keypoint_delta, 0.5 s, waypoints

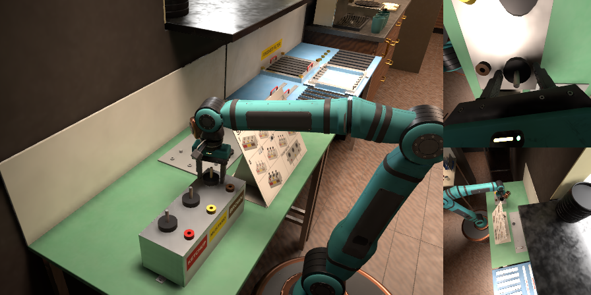R -14 719 935, 0 100 0, -96 0 27, 64. Base. Camera 1666, 2 54 84, 100 -3 0

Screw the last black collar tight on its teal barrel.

R500500500497500554503500448 B500500500
